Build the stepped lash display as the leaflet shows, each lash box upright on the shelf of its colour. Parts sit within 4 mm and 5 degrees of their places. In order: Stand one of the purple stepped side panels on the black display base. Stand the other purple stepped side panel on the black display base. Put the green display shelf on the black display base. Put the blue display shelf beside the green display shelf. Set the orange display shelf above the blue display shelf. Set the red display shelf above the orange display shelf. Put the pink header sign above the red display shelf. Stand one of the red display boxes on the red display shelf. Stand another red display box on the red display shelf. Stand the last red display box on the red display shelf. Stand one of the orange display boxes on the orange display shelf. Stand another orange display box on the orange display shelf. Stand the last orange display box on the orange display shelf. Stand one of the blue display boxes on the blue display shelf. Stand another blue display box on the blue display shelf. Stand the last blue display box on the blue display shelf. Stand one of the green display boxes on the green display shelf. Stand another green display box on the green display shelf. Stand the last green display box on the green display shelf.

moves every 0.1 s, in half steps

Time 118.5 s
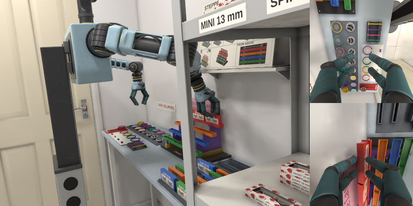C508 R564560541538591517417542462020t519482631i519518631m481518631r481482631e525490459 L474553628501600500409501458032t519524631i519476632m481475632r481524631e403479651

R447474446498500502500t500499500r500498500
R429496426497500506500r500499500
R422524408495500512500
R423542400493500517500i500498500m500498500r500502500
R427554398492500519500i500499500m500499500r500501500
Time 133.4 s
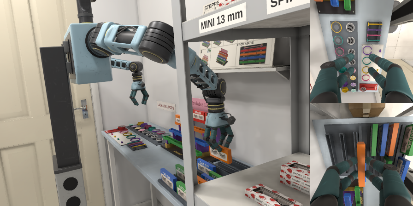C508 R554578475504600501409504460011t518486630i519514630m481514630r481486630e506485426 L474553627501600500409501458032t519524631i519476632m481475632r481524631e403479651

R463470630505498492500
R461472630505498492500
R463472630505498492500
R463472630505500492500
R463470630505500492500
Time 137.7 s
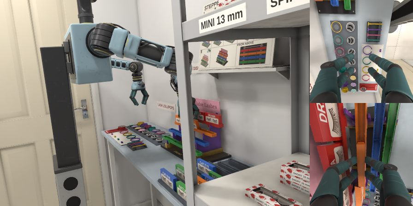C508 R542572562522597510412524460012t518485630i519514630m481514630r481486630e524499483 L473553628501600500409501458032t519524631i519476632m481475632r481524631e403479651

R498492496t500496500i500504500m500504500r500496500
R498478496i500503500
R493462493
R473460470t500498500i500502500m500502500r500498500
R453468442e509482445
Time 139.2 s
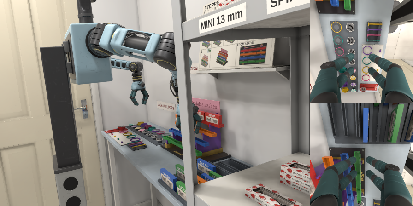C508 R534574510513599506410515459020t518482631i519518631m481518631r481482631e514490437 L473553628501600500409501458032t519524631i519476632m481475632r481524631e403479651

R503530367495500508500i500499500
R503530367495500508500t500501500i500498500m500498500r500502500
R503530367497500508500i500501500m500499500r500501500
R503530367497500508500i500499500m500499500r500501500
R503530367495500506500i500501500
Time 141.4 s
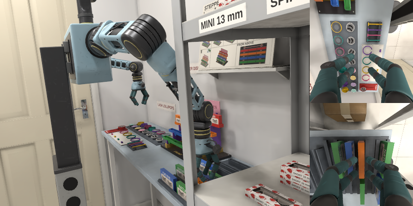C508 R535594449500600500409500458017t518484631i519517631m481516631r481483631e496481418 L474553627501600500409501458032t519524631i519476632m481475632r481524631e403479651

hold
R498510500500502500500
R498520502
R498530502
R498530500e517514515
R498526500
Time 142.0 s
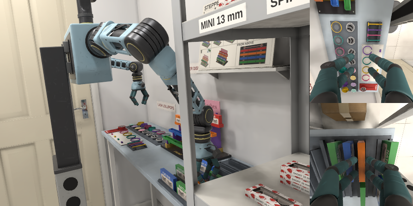C508 R535599450500600500409500459017t518484631i519517631m481516631r481483631e498484420 L474553628501600500409501458032t519524631i519476632m481475632r481524631e403479651

R498518500t500505500i500495500m500495500r500505500
R498512500
Rt500503500i500495500m500499500r500505500
R498504498t500503498i500496498m500495498r500503498
R498500498t500507497i500489495m500489495r500509496
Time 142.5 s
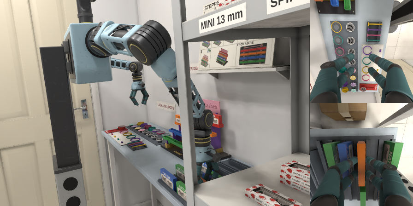C508 R535601450500600500409500459013t518486631i519515632m481515632r481486631e500485421 L473553628501600500409501458032t519524631i519476632m481475632r481524631e403478651

R498482498t500510495i500484492m500483492r500515493
R498456500t500511496i500484493m500483493
R498428500r500515494
R498412504t500510496
R500408520500500498500
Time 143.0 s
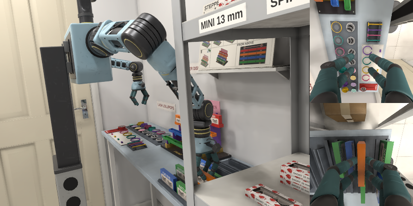C508 R535592450500600500409500459011t518487631i519514631m481513631r481486631e495480417 L474553627501600500409501458032t519524631i519476632m481475632r481524631e403478651

R504412544502500498500
R509430578503500494500
R513448605503500492500
R517462623505500490500
R517466627505500490500
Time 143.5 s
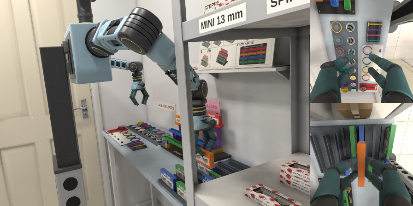C508 R538577466505600502409505459011t518487631i519514631m481513631r481486631e495478417 L474553627501600500409501458032t519524631i519476632m481475632r481524631e403479651

R515466627505500490500
R513466627505498490500
R515466627507498489500e561522555
R515466627507500489500e562524563
R517466627507500489500e562520569
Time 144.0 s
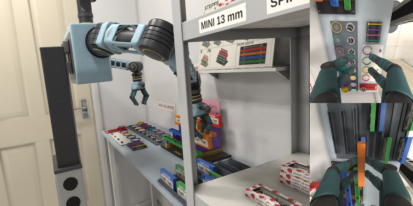C508 R542570494513599506410514459011t518487631i519514631m481513631r481486631e507484427 L474553627501600500409501458032t519524631i519476632m481475632r481524631e403479651

R515466627505500490500
R515466627505498490500
R517468625505498490500
R525474622505500492500
R532484618505500492500
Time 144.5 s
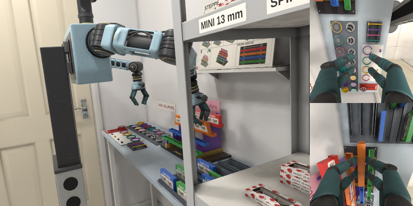C508 R547564521520598509411522459011t518487631i519514631m481513631r481486631e520488445 L474553628501600500409501458032t519524631i519476632m481475632r481524631e403479651

R532500598
R528516572
R517526539
R509526515
R502518500
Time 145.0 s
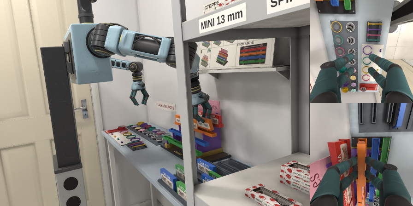C508 R553567537522597510412524460011t518487631i519514631m481513631r481486631e524492459 L474553628501600500409501458032t519524631i519476632m481475632r481524631e403479651

hold
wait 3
R498500498
hold
R498500496
hold
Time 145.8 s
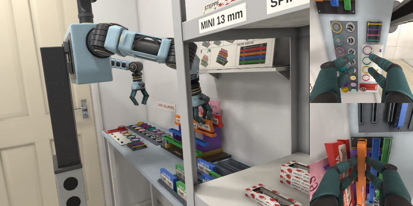C508 R553568536522597510412525460011t518487631i519514631m481513631r481486631e524493459 L473553628501600500409501458032t519524631i519476632m481475632r481524631e403479651

hold
hold
R500508498
R500516498500498500500
R500522498
R500520498
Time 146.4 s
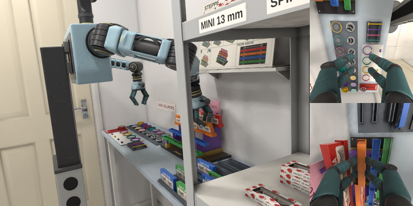C508 R553571536522597510412524459011t518487631i519514631m481513631r481486631e524494459 L474553628501600500409501458032t519524631i519476632m481475632r481524631e403479651

R500512498
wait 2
R498500498
hold
Rt500507497i500488495m500488495r500512495
R498498498t500502500i500496499m500496499r500504499
Rt500499500i500501500m500501500r500499500
R500496498t500497500i500503500m500503500r500497500
R500492498t500495500i500505500m500505500r500495500
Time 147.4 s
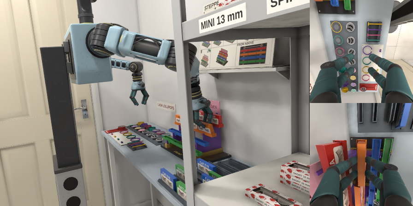C508 R553572536522597510412524459015t518485631i519516631m481515631r481484631e524495460 L473553628501600500409501458032t519524631i519476632m481475632r481524631e403479651

R498478498
R494464495t500497500
R474462474i500502500m500502500
R454472450498500502500i500501500e492474449
R451500422497500506500e482482435
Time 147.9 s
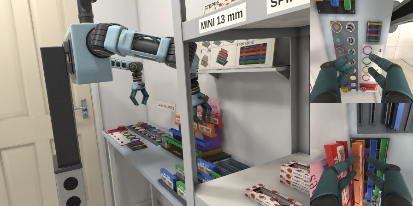C508 R550566533522597510412525459023t518480631i519520631m481519631r481480631e523492455 L474553628501600500409501458032t519524631i519476632m481475632r481524631e403479651

R464528403495500512500
R483552391493502517500
R494562388492502519500i500498500m500498500r500501500
R500566388492502519500i500499500m500499500
R501568390491502517500i500499500m500499500
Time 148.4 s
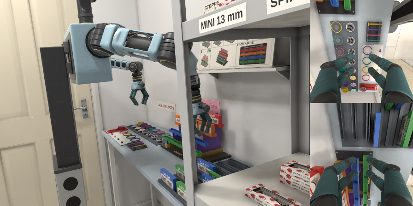C508 R545576511511599506410513459022t518480631i519519631m481519631r481481631e517491441 L474553628501600500409501458032t519524631i519476632m481475632r481524631e403479651

R499568394491502517500t500501500
R499568400491502515500
R499564420493502513500
R499558444495500508500
R499546470
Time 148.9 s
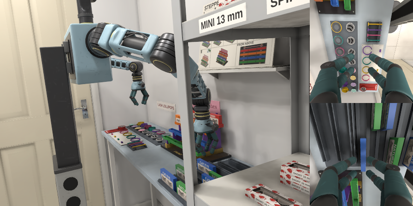C508 R545590491501600501409501459021t518481631i519519631m481519631r481481631e513492436 L473553627501600500409501458032t519524631i519476632m481475632r481524631e403479651

R499534486
R498518498
hold
hold
hold
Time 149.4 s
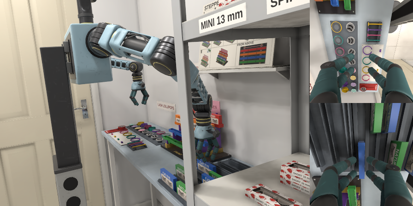C508 R545595490500600500409500459021t518481631i519519631m481519631r481481631e513494437 L474553628501600500409501458032t519524631i519476632m481475632r481524631e403479651

hold
hold
R500498500
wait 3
R498514498
R496530498
R496538498
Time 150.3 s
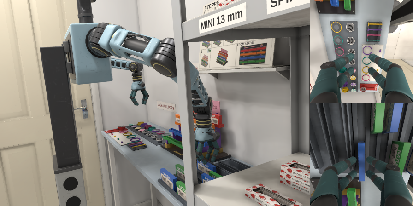C508 R545598490500600500409500459021t518481631i519519631m481519631r481481631e513495438 L474553628501600500409501458032t519524631i519476632m481475632r481524631e403479651

R496534500t500504500i500495500m500495500r500505500e508512519
R498522500
Rt500504500i500495500m500495500r500505500
R498504500t500504500i500495500m500495500r500505500
R498498498t500502500i500496499m500496499r500503499
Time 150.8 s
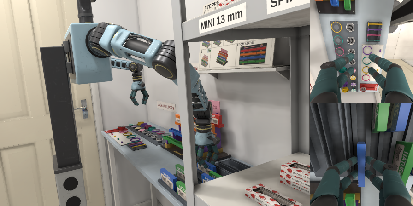C508 R545601490500600500409500459013t518485631i519515632m481515632r481485632e514497440 L473553628501600500409501458032t519524631i519476632m481475632r481524631e403479651

R498480498t500505498i500490496m500490496r500509496
R498456498t500509496i500485493m500485493r500515493
R498430500t500510496i500484493m500484493r500516493
R496414502t500509496
R490412519502500500500
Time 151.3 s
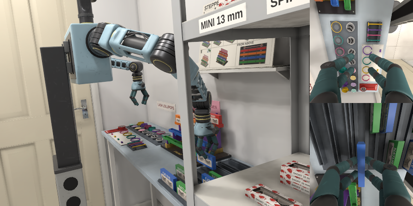C508 R545592490500600500409500459011t518486631i519513631m481513631r481486631e513492436 L474553628501600500409501458032t519524631i519476632m481475632r481524631e403479651

R481418542502500498500
R470440575504500496500
R460462600503500494500
R454478616503500492500
R450484621503500492500e534524569
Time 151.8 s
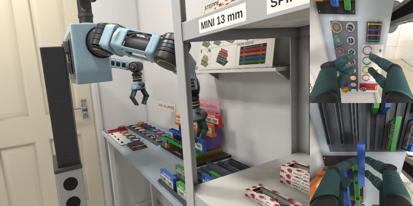C508 R538579509505600502409505459011t518486630i519513631m481513631r481486631e515491439 L474553628501600500409501458032t519524631i519476632m481475632r481524631e403479651

R448484621505500492500e535522579
R450484619505500492500
R450482621505500492500
R450482621505500492500
R450484621505500490500
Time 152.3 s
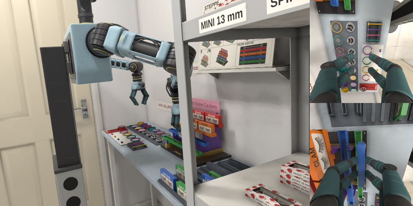C508 R528576535511599505409512460011t518486630i519513631m481513631r481486631e522497458 L474553628501600500409501458032t519524631i519476632m481475632r481524631e403479651

R450484619505498490500
R450484619505498492500
R450482619505500492500
R452484619505500492500
R456484620505500492500
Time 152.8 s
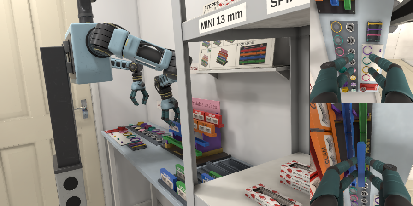C508 R518573562518598507411520460011t518486630i519513631m481513631r481486631e522502481 L473553628501600500409501458032t519524631i519476632m481475632r481524631e403479651

R474486621505500492500
R496492617505500494500
R514506595
R522518568
R517526537
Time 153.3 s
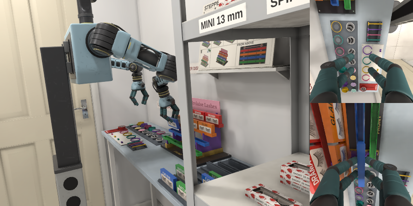C508 R519574584521597509411523460011t518486630i519513631m481513631r481486631e516503503 L473553628501600500409501458032t519524631i519476632m481475632r481524631e403479651

R511524513
R504518500
hold
hold
hold
hold
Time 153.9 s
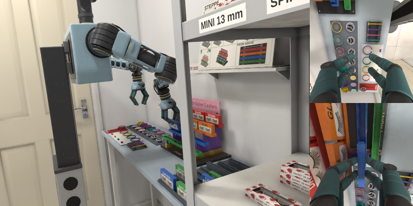C508 R520577585521597510411523460011t518486630i519513631m481513631r481486631e514504505 L473553628501600500409501458032t519524631i519476632m481475632r481524631e403479651

hold
hold
R499498494
hold
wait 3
R500508496
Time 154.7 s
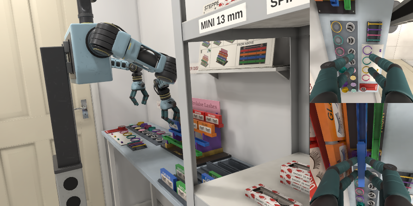C508 R520577584521597510411524460011t518486630i519513631m481513631r481486631e514504505 L473553628501600500409501458032t519524631i519476632m481475632r481524631e403479651

R500516496502498500500
R500522496
R500520496
R500514496
hold
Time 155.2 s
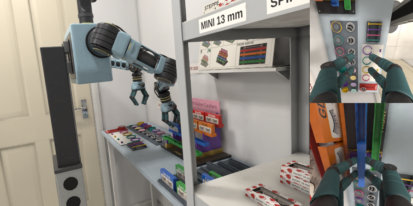C508 R520580584521597511412524460011t518486630i519513631m481513631r481486631e514506505 L473553628501600500409501458032t519524631i519476632m481475632r481524631e403479651

hold
hold
Rt500506498i500489495m500488495r500512495
R500496498t500502500i500496499m500496499r500504499
R500494498t500499500i500501500m500501500r500499500
R500492498t500497500i500503500m500503500r500497500
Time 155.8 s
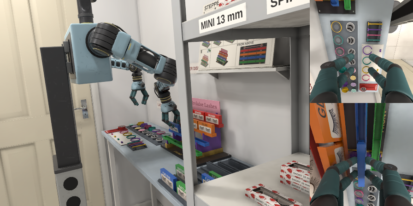C508 R520580584521597511412524460014t518485631i519515631m481515631r481485631e514506505 L473553628501600500409501458032t519524631i519476632m481475632r481524631e403479651

R498478496t500496500i500505500m500505500r500496500
R493464493
R472458472t500498500m500504500r500497500e522482478
R451466446t500498500i500502500
R448484412498500502500r500498500
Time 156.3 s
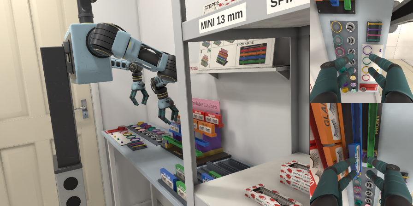C508 R515574579522597511412524460023t518481631i519519631m481520631r481481631e517503501 L473553628501600500409501458032t519524631i519476632m481475632r481524631e403479651

R462500389497500506500r500499500
R477512371495500508500
R487516367495500508500
R490520364495500508500
R492520364495502508500i500498500m500498500r500502500
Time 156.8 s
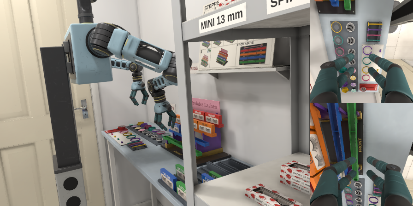C508 R510576553517598509411519459024t518480631i519520631m481520631r481480631e522504479 L474553628501600500409501458032t519524631i519476632m481475632r481524631e403479651

R493520366495502508500i500499500m500499500r500501500
R492520364495500508500i500499500
R490522364495500508500i500501500r500499500e486474387
R492520364495500508500i500499500m500498500r500501500
R493520366495500508500t500501500i500501500m500499500r500499500
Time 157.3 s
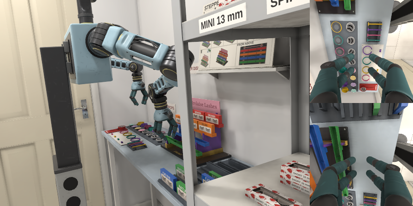C508 R509581524511599506410512459023t518480631i519519631m481519631r481481631e520500453 L473553628501600500409501458032t519524631i519476632m481475632r481524631e403479651

R493520366495500508500m500501500r500501500
R493520366495500508500m500501500r500499500
R491520366495500508500i500498500m500499500r500502500
R493520368495500508500i500499500m500499500r500501500
R493520368495500506500r500501500
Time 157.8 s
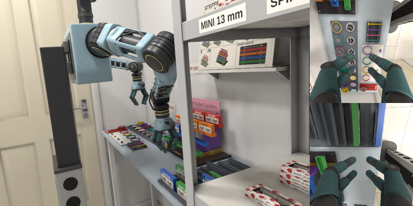C508 R507585496505600503409505459021t518481631i519519631m481518631r481482631e508491430 L473553628501600500409501458032t519524631i519476632m481475632r481524631e403479651

R493520370495500506500r500499500
R493522376495500506500i500498500m500499500r500501500
R493530398i500499500m500501500r500499500
R494536424496500504500i500501500m500501500
R496536458i500501500m500501500
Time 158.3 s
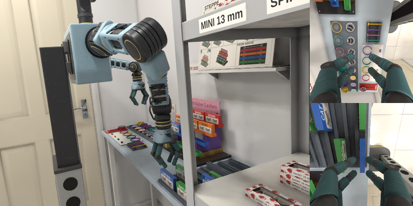C508 R505591473500600501409501459021t518481631i519518631m481519631r481481631e497483419 L473553627501600500409501458032t519524631i519476632m481475632r481524631e403479651

R498530482
R498518496
Rr500501500
R498502500
R498500500
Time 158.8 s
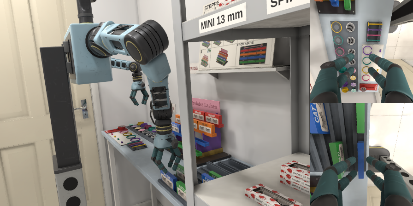C508 R505595472500600500409500459021t518481631i519519631m481519631r481482631e497484419 L474553628501600500409501458032t519524631i519476632m481475632r481524631e403479651

hold
hold
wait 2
R498500502
hold
hold
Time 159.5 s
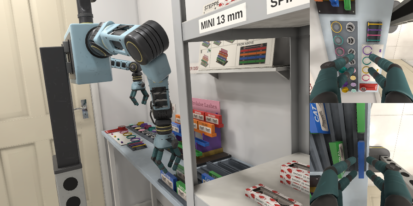C508 R505595472500600500409500459021t518481631i519519631m481519631r481482631e498485419 L474553628501600500409501458032t519524631i519476632m481475632r481524631e403479651

hold
R498516500500502500500
R498532500
R498538500
R500532500t500504500i500495500m500495500r500505500e520514518
R500520498e513508513
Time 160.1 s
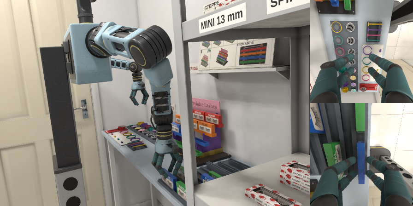C508 R505600472500600500409500459020t518482631i519518631m481518631r481483631e500488422 L474553628501600500409501458032t519524631i519476632m481475632r481524631e403479651

R500512498t500504500i500495500m500495500r500505500
Rt500504500i500495500m500495500r500502500
R498500500t500502500i500496499m500496499r500504499
R498480500t500505498i500491496m500490496r500510496
R498456500t500509496i500485493m500485493r500516493
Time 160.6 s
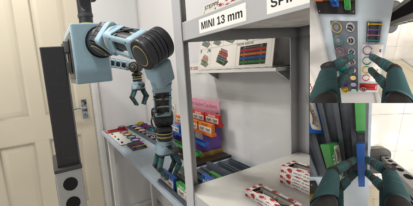C508 R505601472500600500409500459013t518485631i519514631m481514631r481485631e501488423 L473553628501600500409501458032t519524631i519476632m481475632r481524631e403479651

R498428500t500510496i500484493m500484493r500517493
R498414502i500485494r500517493
R504410520502500498500t500509496
R510418545r500516493
R519440579503500494500
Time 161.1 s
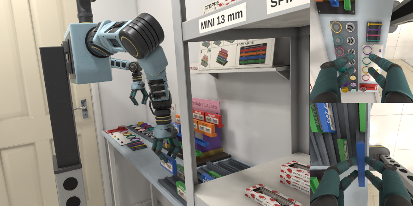C508 R506584475501600501408501460011t518486630i519513631m481513631r481486631e495480417 L473553627501600500409501458032t519524631i519476632m481475632r481524631e403479651

R525462604503500492500
R528476622505500490500
R531480628505500490500e579542578
R531480628505500490500
R529480624505498490500
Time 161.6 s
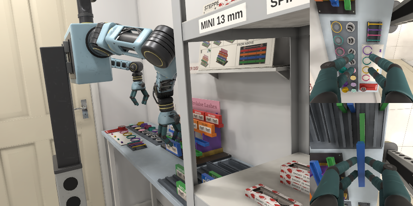C508 R512578497507600503409507460011t518486630i519513631m481513631r481486631e509488430 L474553628501600500409501458032t519524631i519476632m481475632r481524631e403479651

R529480624507498489500
R529482626507498487500
R529482626507500487500
R529480626507500487500
R531480626507500489500e531516610
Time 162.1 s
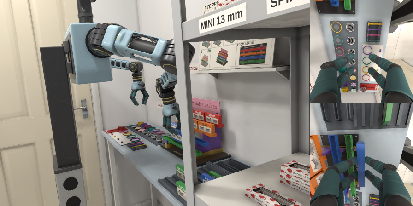C508 R520575525515599506410516459011t518486630i519513631m481513631r481486631e521495452 L474553628501600500409501458032t519524631i519476632m481475632r481524631e403479651

R531482624505500490500e525510610
R536486621505500492500
R540492615503500494500
R538506595504500496500
R532518570
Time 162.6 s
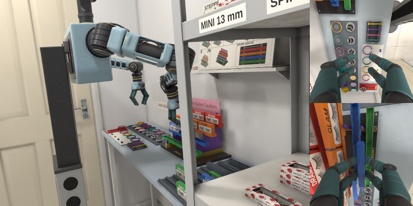C508 R529572554521597509411523460011t518486630i519513631m481513631r481486631e524498475 L473553628501600500409501458032t519524631i519476632m481475632r481524631e403478651

R519526536
R511526513
R504520500
hold
hold
